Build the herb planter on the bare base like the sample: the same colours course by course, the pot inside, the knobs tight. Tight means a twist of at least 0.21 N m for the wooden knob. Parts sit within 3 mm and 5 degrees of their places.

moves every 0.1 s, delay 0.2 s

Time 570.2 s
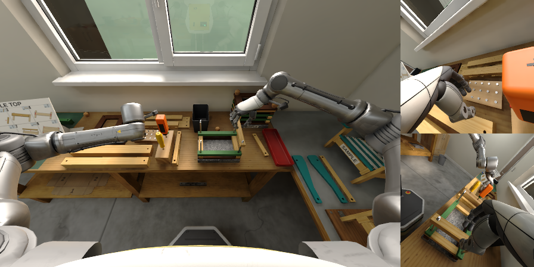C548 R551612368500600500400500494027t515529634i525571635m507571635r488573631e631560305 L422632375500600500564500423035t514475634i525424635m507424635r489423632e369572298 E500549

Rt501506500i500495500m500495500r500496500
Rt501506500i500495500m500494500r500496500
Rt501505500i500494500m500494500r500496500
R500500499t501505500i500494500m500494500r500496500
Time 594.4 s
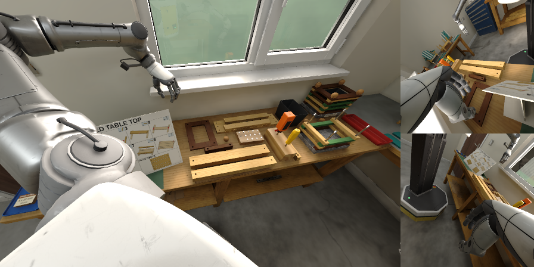C548 R662633244500600500415500553037t514524634i525577636m507577635r489577631e643546168 L459585390500600509410496542037t514476634i525423635m507423635r489422632e387516332 E536549

L439497495503532506500
L438499495503532506500
L438500495503532506500
L438500495503532507500
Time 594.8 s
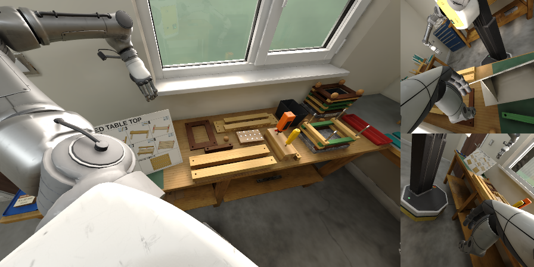C548 R662633244500600500415500553037t514524634i525577636m507577635r489577631e643546168 L435583388500599514437489577037t514476634i525423635m507423635r489422632e385513328 E536549

L439502495503532507500
L443506495503529507500
L461521496502520506500
L480536497501510504500
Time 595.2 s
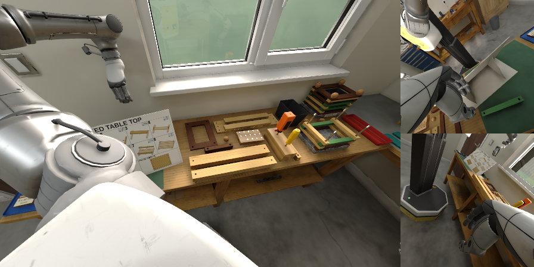C548 R663633244500600500415500553037t514524634i525577636m507577635r489577631e643546168 L408584387500598520482480596037t514476634i525423635m507423635r489422632e383510323 E536549

L493546499
L498548499500501501500
L499548499
L499547498
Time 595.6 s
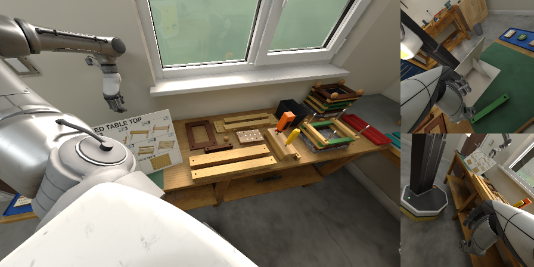C548 R663633244500600500415500553037t514524634i525577636m507577635r489577631e643546168 L403598387499598520491480597037t514476634i525423635m507423635r489422632e384511324 E536549

L499548498
L500547499
L500547500
L500545501
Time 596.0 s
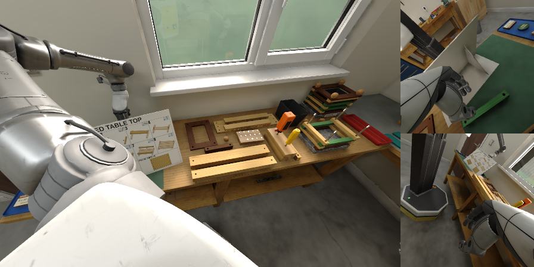C548 R663633244500600500415500553037t514524634i525577636m507577635r489577631e643546168 L403621386498598520492480598037t514476634i525423635m507423635r489422632e386520332 E536549

L500537501
L500527501e506514511
L500513500
hold
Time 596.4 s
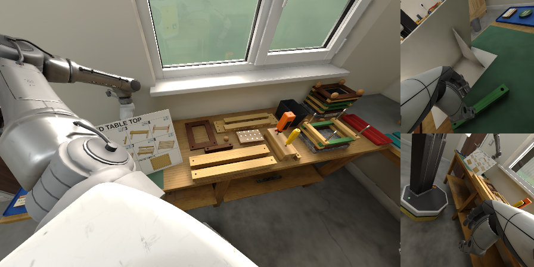C548 R663633244500600500415500553037t514524634i525577636m507577635r489577631e643546168 L403636387498598520492480598037t514476634i525423635m507423635r489422632e387527336 E536549

L499499499
L499499499
L500501500
L500508502
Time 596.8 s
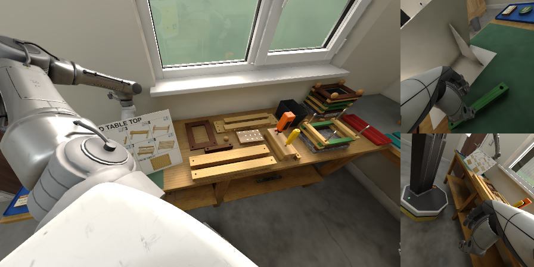C548 R662633244500600500415500553037t514524634i525577636m507577635r489577631e643546168 L403638387498598521492479598037t514476634i525423635m507423635r489422632e388529338 E536549

L501518504
L501528504
L501533504t500499500i500501500m500502500r500502500
L500528502t501495500i500505500m500506500r500506500
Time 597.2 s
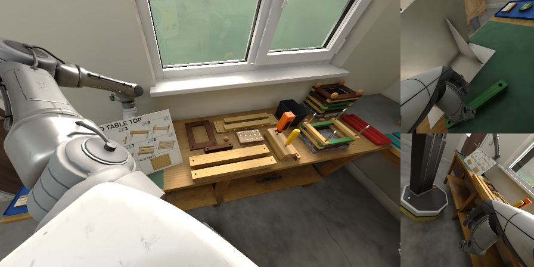C548 R663633244500600500415500553037t514524634i525577636m507577635r489577631e643546168 L404645389498598520492480598037t514476634i525423635m507423635r489422632e390534341 E536549

L500520500t501492500i500508500m500509500r500509500
L500509499t502490500i500510500m500505500r500506500
L500502499t500497500i500505500m500506500r500506500
Lt500501500i500501500m500501500r500505500
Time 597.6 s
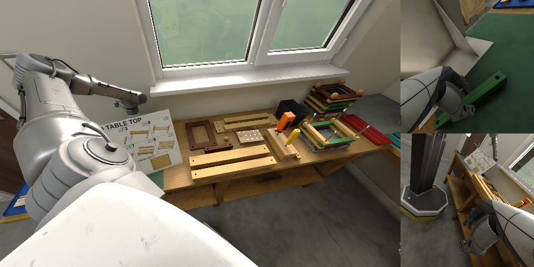C548 R663633244500600500415500553037t514524634i525577636m507577635r489577631e643546168 L404654389498598520492480598023t515469634i525430636m507430636r489430632e392541343 E536549

Lt501489496i499506497m499504498r500505500
R500498499500501500500 L500498499t502475492i499512496m499506497r500503500
R499488499500506500500 L500487499t503468487i498516494m500508496r500506498
R499476499500512500500 L500474498t503470489
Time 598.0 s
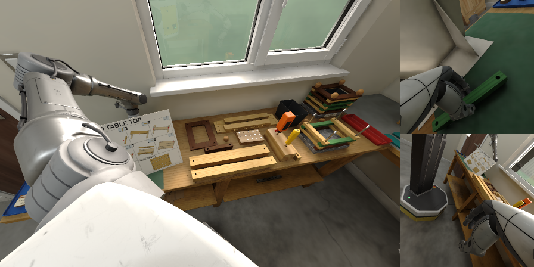C548 R663633244500600500415500553037t514524634i525577636m507577635r489577631e643546168 L404654389498598520492479598020t516468633i525432635m506432635r489434632e391540343 E536549

R499461499500519500500 L502461494t503471489i498518494m500510497r500508497
R499451498500524500500 L504455489t503471489r500507497
R499445498501527500500 L504452490t503471489
R499445499501528500500 L502452494t503470488m499509496
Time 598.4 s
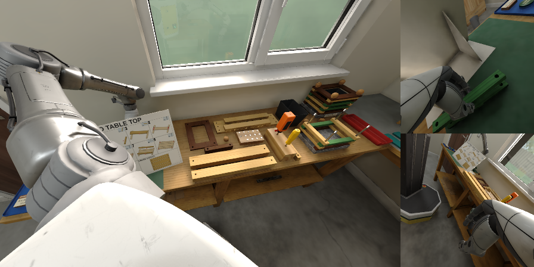C548 R662619244500600499430501572037t514524634i525577636m507577635r489577631e639534162 L405641388498598521492479597019t516467634i525432635m507433635r489434632e388531339 E536549

R500445500501527500500 L501453498t503470488i498517494r500506498
R500446500500527501500 L500453499t503470488
R499448500500526501500 L501452500t503470488
R499453499500524500500 L500453499t503470488
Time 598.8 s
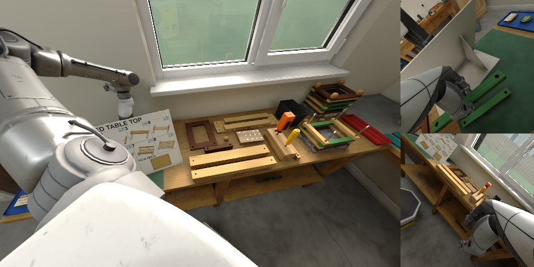C548 R663596244500600500463501593037t514524634i525577636m507577635r489577631e630514155 L406621386498598521492479597019t516467634i525432635m506433635r489434632e386520332 E536549

R499463498501519500500 L500453499t502470488
R500475498501513500500 L499453499t502470488
R500488499 L500453500t502470488
R500496499500502500500 L502453500t502470488
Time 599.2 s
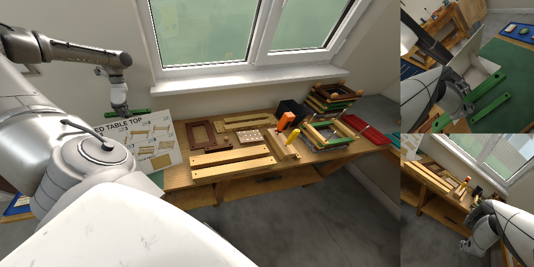C548 R662581244500600500490500600037t514524634i525577636m507577635r489577631e621502152 L406602386498598521492479597019t516467634i525432635m506433635r489434632e385513326 E536549

L507455500499496499500t502471488
L515461500499491498500t502471489
L531475501498482496500t502471489
L545489502497474495500t502470488
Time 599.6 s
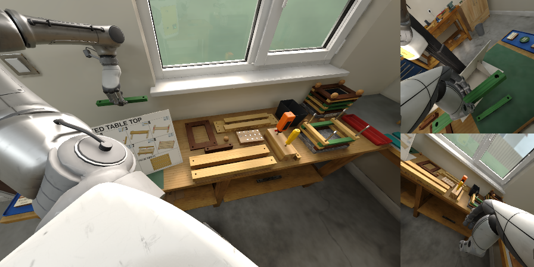C548 R662580244500600500492500600037t514524634i525577636m507577635r489577631e620501152 L407586387498598520488480597019t516467633i525432635m506433635r489434632e384510323 E536549

L553497503496469494500t502471489
L555499503496468494500t502471489
L555499502497468494500t502471489
L555499502497468494500t502471489
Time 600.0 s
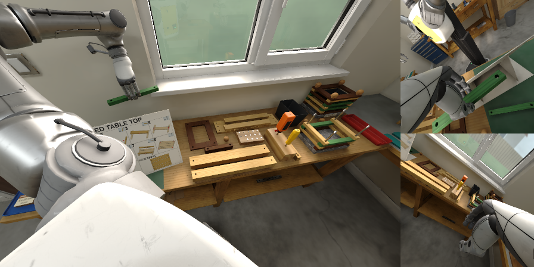C548 R662580244500600500492500600037t514524634i525577636m507577635r489577631e620501152 L428581388498599515448486584019t516467634i525432635m506433635r489434632e385512327 E536549

L555498502497467494500t502471489
L556499502497467495500t501472489m500508497
L555499503497467496500t501472489
L555499503497468496500t501472489
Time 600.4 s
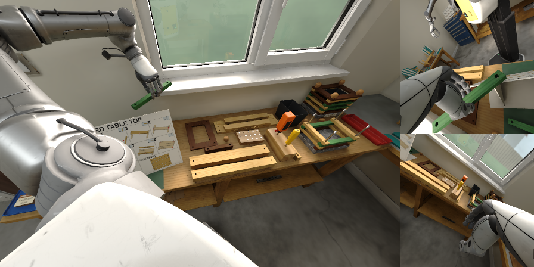C548 R662580244500600500492500600037t514524634i525577636m507577635r489577631e620501152 L451581389498600509415493553019t516467634i525432635m506433635r489434632e386514330 E536549

L555499502497468496500t501472489
L555499502497468497500t501472489
L552499502497468497500t501472489
L550499502498471497500t501472489e511508516
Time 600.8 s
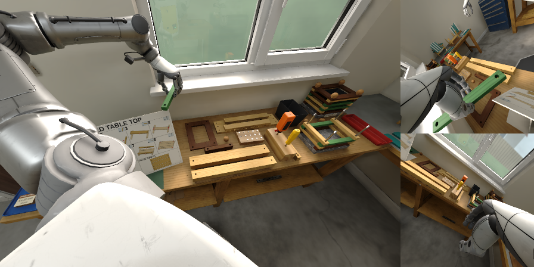C548 R662580244500600500492500600037t514524634i525577636m507577635r489577631e620501152 L470580390498600504401497516019t516467634i525432635m506433635r489434632e388516332 E536549

L540499501499477498500t501472489
L528498500500484498500t501472489
L514499499500491498500t501472489
Lt501472489
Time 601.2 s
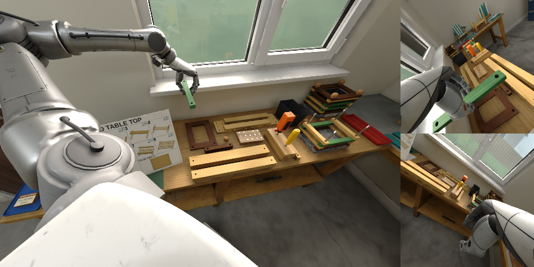C548 R662580244500600500492500600037t514524634i525577636m507577635r489577631e620501152 L488580391499600499402499480019t516467634i525432635m506433635r489434632e391519338 E536549

L500500499t501472489
Lt501472489
Lt501472489
Lt501472489
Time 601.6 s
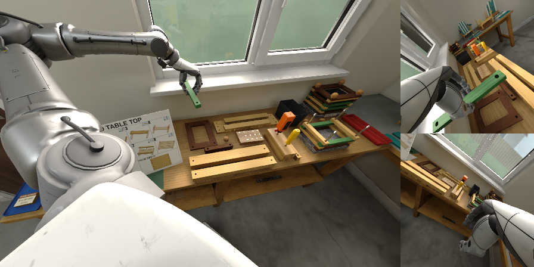C548 R662580244500600500492500600037t514524634i525577636m507577635r489577631e620501152 L491580391500600499403500475019t516467634i525432635m506433635r489434632e392520340 E536549

Lt500472489 B500500501
Lt500472489 B500500505
Lt500472489 B500501511
Lt500472489 B500501517
Lt500472489 B500501522
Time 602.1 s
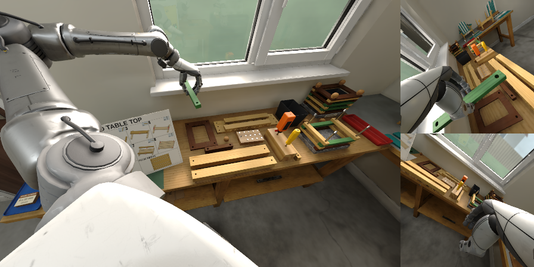C548 R662580244500600500492500600037t514524634i525577636m507577635r489577631e620501153 L491580391500600500403500475019t516467634i525432635m506433635r489434632e391520339 E536549

Lt500472489 B500501528
Lt500472489 B501502534
Lt500472489 B501502540
Lt500472489 B501502545
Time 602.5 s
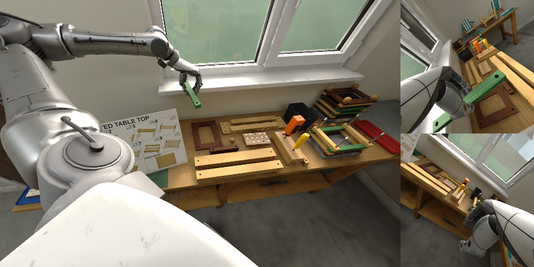C548 R662580244500600500492500600037t514524634i525577636m507577635r489577631e620501154 L491580391500600500403500475019t516467634i525432635m506433635r489434632e390520338 E536549

Lt500472489 B500503550
Lt500472490 B500503555
Lt500472490 B500503560
Lt500472489 B501503564
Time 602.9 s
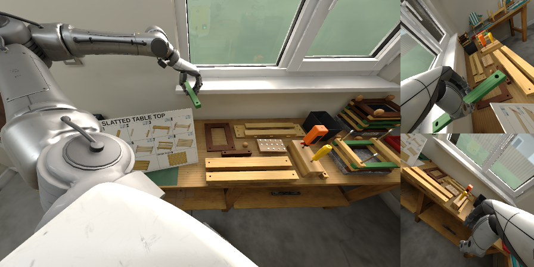C548 R662580244500600500492500600037t514524634i525577636m507577635r489577631e619501152 L491580391500600500403500475019t516467634i525432635m506433635r489434632e392520340 E536549

Lt500472489i498516494 B501504569
Lt500472489 B501504573
Lt500472489i498517494 B500504576
Lt500471489m500508496 B500504578
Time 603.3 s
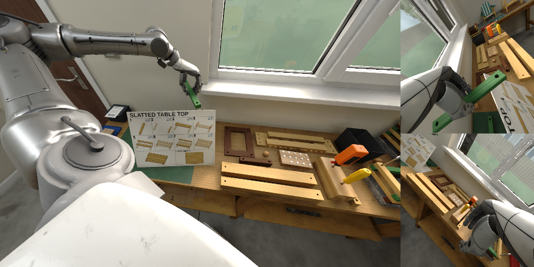C548 R662580244500600500492500600037t514524634i525577636m507577635r489577631e620501152 L491580391500600500403500475019t516467634i525432635m506433635r489434632e392520340 E536549

Lt500471489 B501504582
Lt500471489 B501504585
Lt500471489r500507497 B501505587
Lt500471489 B500505588
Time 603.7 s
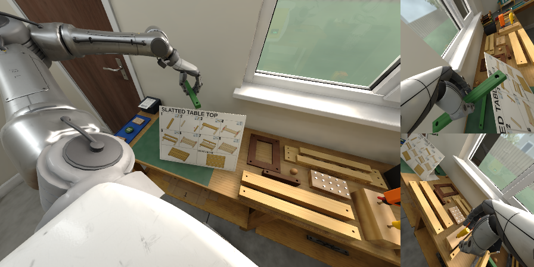C548 R662580244500600500492500600037t514524634i525577636m507577635r489577631e622501156 L491580391501600500403500475019t516467634i525432635m507433635r489434632e389520337 E536549

Lt500471489 B501505589
Lt500471489r500506498 B501505591
Lt500471489 B501505591
Lt500471489 B500505592
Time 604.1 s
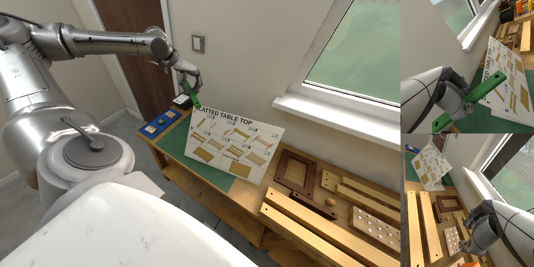C548 R662580244500600500492500600037t514524634i525577636m507577635r489577631e622501156 L491580391501600500403500475019t516467634i525432635m507433635r489435631e388520336 E536549

Lt500471489 B500505592
Lt499471489 B501505592
Lt499471489 B501504591
Lt499471489 B501504589
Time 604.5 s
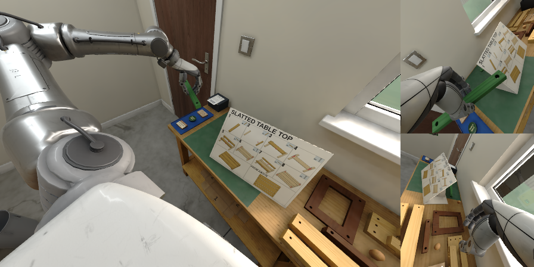C548 R662580244500600500492500600037t514524634i525577636m507577635r489577631e619501152 L491580391500600499403500475019t516467634i525432635m507433635r489434632e392520339 E536549

Lt499471489 B500505587
Lt499471489m500508497 B500505585
Lt499471489 B500504583
Lt499471489 B501504581
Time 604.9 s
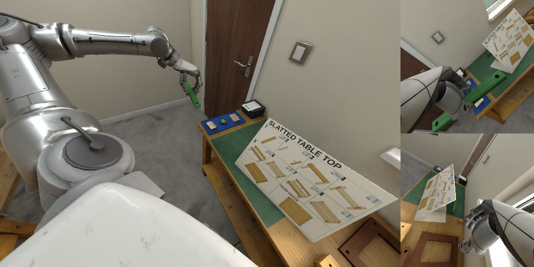C548 R662580244500600500492500600037t514524634i525577636m507577635r489577631e621501156 L491580391500600500403500475019t516467634i525432635m507433635r489434632e388520336 E536549

Lt499471489 B501504577
Lt499471489 B501504573
Lt499471489 B500504570
Lt499471489 B501503566
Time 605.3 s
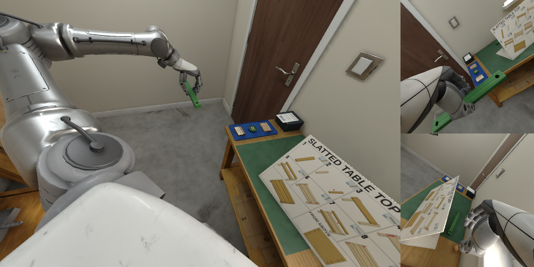C548 R662580244500600500492500600037t514524634i525577636m507577635r489577631e620501152 L491580391501600500403500475019t516467634i525432635m507433635r489434632e392520340 E536549

Lt499471489 B501503562
Lt499471489 B501503557
Lt499471489 B500503552
Lt499471489 B500502547
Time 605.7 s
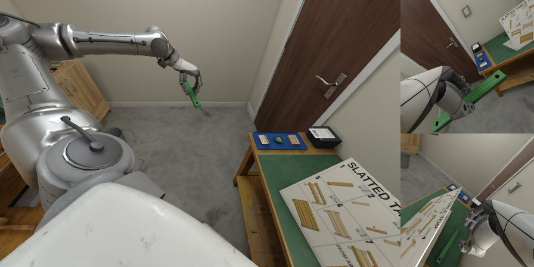C548 R662580244500600500492500600037t514524634i525577636m507577635r489577631e621501154 L491580391501600500403500475019t516467634i525432635m507433635r489434632e390520338 E536549

Lt499471489 B500502541
Lt499471489 B500502536
Lt499471489 B500502531
Lt499471489 B501501525
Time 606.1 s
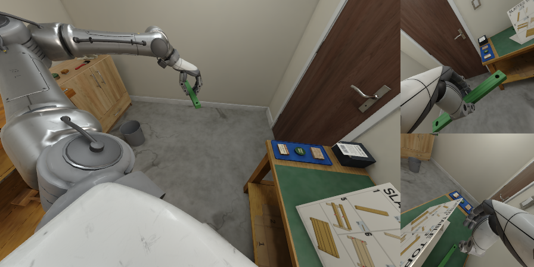C548 R662580244500600500492500600037t514524634i525577636m507577635r489577631e620501153 L491580391501600500403500475019t516467634i525432635m507433635r489434632e391520338 E536549

Lt499471489 B501501519
Lt499471489 B500501513
Lt499471489 B500501507
Lt499471489
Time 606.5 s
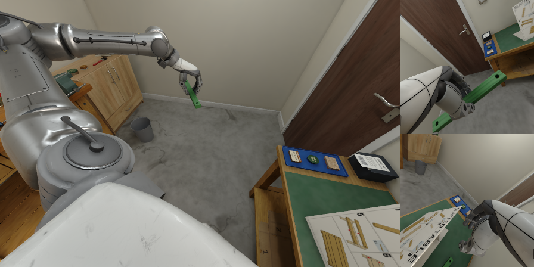C548 R662580244500600500492500600037t514524634i525577636m507577635r489577631e620501152 L491580391501600500403500475019t516467634i525432635m507433635r489434632e392520339 E536549

Lt499471489r501507497
Lt499471489
Lt499471489r500507497
Lt499471489r500506497
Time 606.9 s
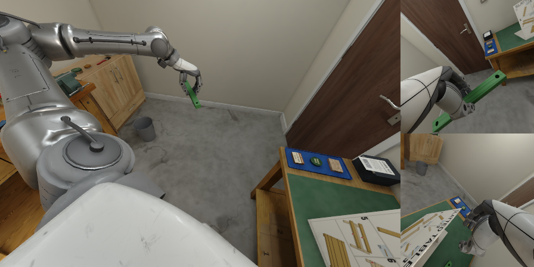C548 R662580244500600500492500600037t514524634i525577636m507577635r489577631e620501152 L491580391500600500403500475019t516467634i525432635m507433635r489434631e392520340 E536549

Lt499471489
Lt499471489r500506498
Lt499471489r500505498
Lt499471489
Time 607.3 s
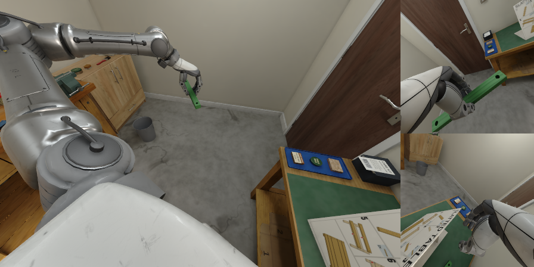C548 R662580244500600500492500600037t514524634i525577636m507577635r489577631e620501152 L491580391500600500403500475019t516467634i525432635m507433635r489434631e392520340 E536549

Lt499471489
Lt499471489 E498500
Lt499471489 E486500
Lt499471489i497518493m499508497 E463500
Lt499471489 E431500
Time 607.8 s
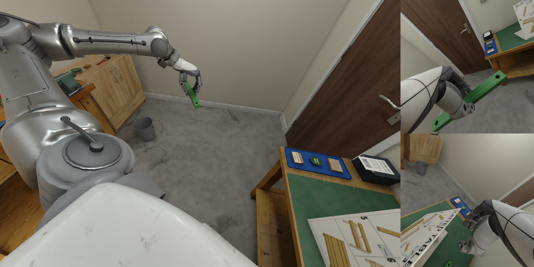C548 R662580245500600500492500600037t514524634i525577636m507577635r489577631e620501152 L490580391500600500403500475019t516467634i525432635m507433635r489434631e392520339 E535549

Lt499471489 E399500
Lt499471489 E371500
Lt499471489 E350500
Lt499471489 E337500
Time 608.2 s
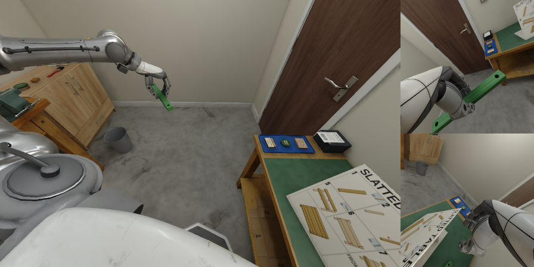C548 R648580299500600500458500591037t514524634i525577636m507577635r489577631e641501198 L437580377501600500418500443019t516467634i524432635m507433635r489434631e362520295 E515549

Lt499471489 E332500
Lt498471489 E337500
Lt498471489 E351500
Lt498471489 E374500
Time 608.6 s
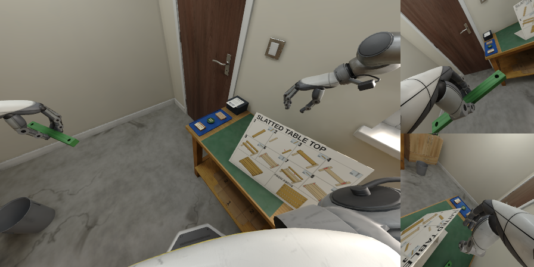C548 R586580370500600500414500552037t514524634i525577636m507577635r489577631e636501282 L367580317501600500464500407019t516467634i524432635m507433635r489434631e351520207 E481549

Lt498471489 E404500
Lt498471489 E438500
Lt498471489r500504499
Lt498471489
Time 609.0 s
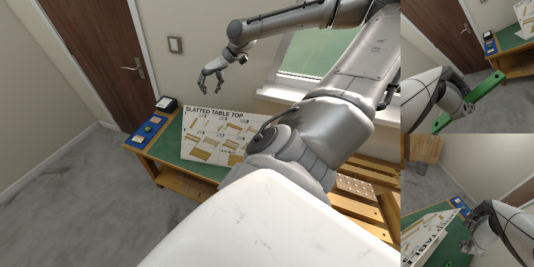C548 R507580394500600500400500503037t514524634i525577636m507577635r489577631e595501342 L343580239500600500515500401019t516467634i524432635m507433635r489434631e384520136 E452549

Lt498471489
Lt498471489r500505498
Lt498471489
Lt498471489
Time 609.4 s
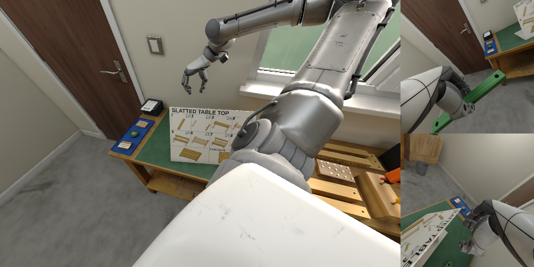C548 R495580394500600500400500495037t514524634i525577636m507577635r489577631e586501349 L343580227500600500522500402019t516467634i524432635m507433635r489434631e392520127 E447549

Rr500501500 Lt498471489
R505508501501495500500 Lt498471489r500504499
R510520505502489499500 Lt498471489
R517534510503481499500 Lt498471489
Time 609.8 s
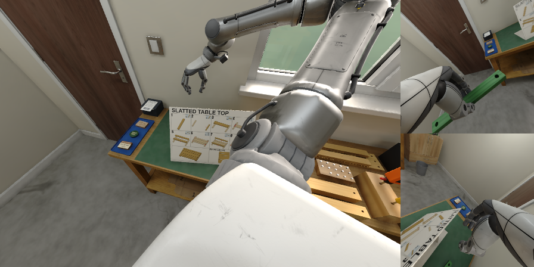C548 R496581394500600501400500493037t514524634i525577636m507577635r489578631e586501350 L343580227500600500522500402019t516467634i524432635m507433635r489434631e392520127 E447549

R523543513504475498500 Lt498471489
R529544516504471497500 Lt497471489r500505498
R533541518504469496500 Lt497471489
R529542517505468496500 Lt497471489
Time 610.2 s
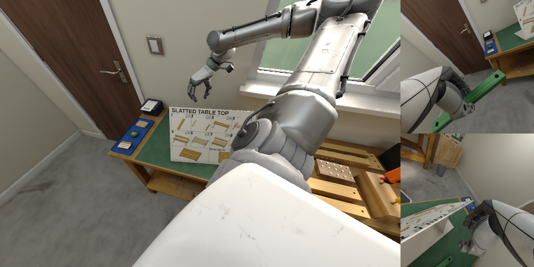C548 R504597400502600506408504462037t514524634i525577636m507577635r489578631e585511356 L343580227500600500522500402019t516467634i524432635m507433635r489434631e392520127 E447549

R523549513505469495500 Lt497471489
R517555509504470494500 Lt497471489
R514556507504472494500 Lt497471489
R512555506504473494500 Lt497471489
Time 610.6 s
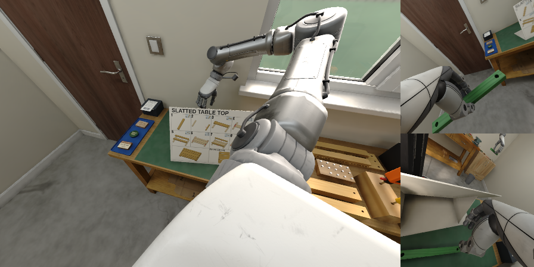C548 R514617406503599512433511427037t514524634i525577636m507577635r489578631e580525365 L343580227500600500522500402019t516467634i524432635m507433635r489434631e392520127 E447549

R511553505504474494500 Lt497471489r500504499
R509543503504478494500 Lt497471489
R506531502503484495500 Lt497471489
R503517501502491497500 Lt497471489
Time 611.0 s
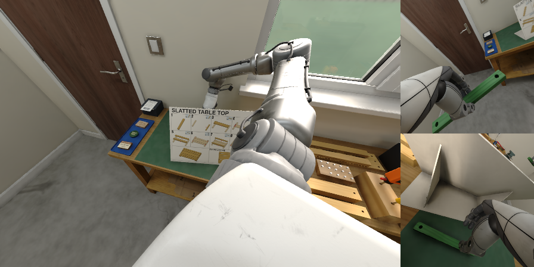C548 R519638408505598518464518408037t514524634i525577636m507577635r489578631e575542370 L343580227500600500522500402019t516467634i524432635m507433635r489434631e392520127 E447549

Lt497471489
Lt497471489
R501498500 Lt497471489
R501499500 Lt497471489i499517494
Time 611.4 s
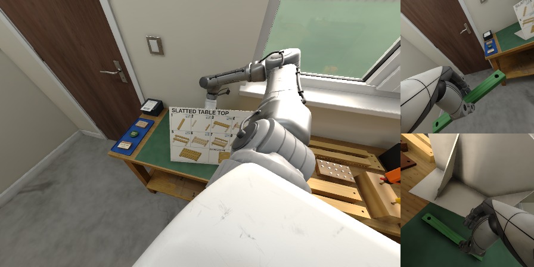C548 R519643409506598520472521406037t514524634i525577636m507577635r489578631e573546371 L343580227500600500522500402019t516467634i524432635m507433635r489434631e392520127 E447549

R503505500 Lt496471489
R506514501 Lt496471489
R509525502 Lt496471489r499505498
R509533502500499500500i500498500 Lt496471489
